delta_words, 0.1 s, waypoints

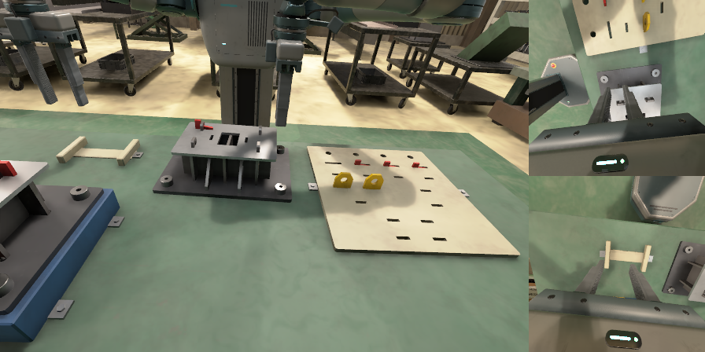R -433 225 561, 0 100 0, 100 0 -4, 60. L 53 241 558, 0 100 0, -2 0 -100, 28. Camera 358, 4 60 80, 100 -6 0

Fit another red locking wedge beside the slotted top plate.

R right 0 tipaway 0 L right 118 down 17 near 1 cw 1
